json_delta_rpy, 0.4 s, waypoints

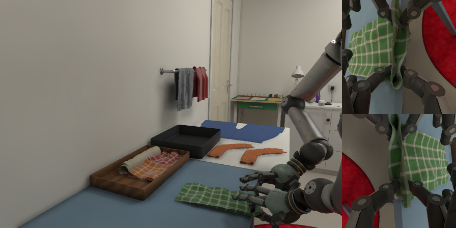R 339 70 13, 63 46 -63, 71 0 71, 0, tips 0 -7 145, 23 80 144, 0 11 148, -23 79 145. L 338 160 11, 63 -45 -64, -71 1 -70, 0, tips 0 5 144, 23 -78 145, 0 -12 148, -23 -78 145. Camera 283 869 448, 43 -88 -19, -90 -44 0

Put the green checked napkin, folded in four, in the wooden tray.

{"right": {"position": {"x": -8.7, "y": -0.1, "z": 4.4}, "grip": 0.47, "thumb": {"thumb_x": 0.0, "thumb_y": -33.1, "thumb_z": -0.4}, "index": {"index_x": 0.0, "index_y": 22.0, "index_z": -14.1}, "middle": {"middle_x": 0.0, "middle_y": 28.2, "middle_z": -1.3}, "ring": {"ring_x": 0.0, "ring_y": 20.6, "ring_z": -13.3}}, "left": {"position": {"x": 0.0, "y": 0.0, "z": -0.1}, "thumb": {"thumb_x": 0.0, "thumb_y": -9.5, "thumb_z": -4.5}, "index": {"index_x": 0.0, "index_y": -0.1, "index_z": -0.1}, "middle": {"middle_x": 0.0, "middle_y": 19.8, "middle_z": -8.5}, "ring": {"ring_x": 0.0, "ring_y": -0.5, "ring_z": 0.1}}}
